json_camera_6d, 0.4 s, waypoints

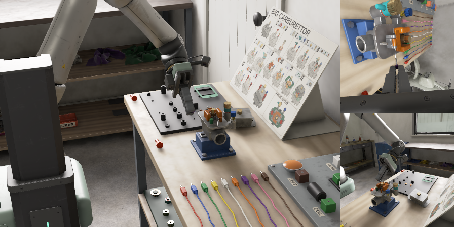R 54 -12 1570, 24 86 -46, 12 -49 -86, 4. Camera 1649, -3 -90 -44
{"arm": {"position": [0.054, -0.012, 1.570], "rotation": [0.964, -0.148, 0.221, 0.122, -0.492, -0.862], "gripper": 0.004}}

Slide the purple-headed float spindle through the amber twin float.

{"arm": {"position": [0.061, -0.013, 1.572], "rotation": [0.964, -0.148, 0.221, 0.122, -0.492, -0.862], "gripper": 0.005}}
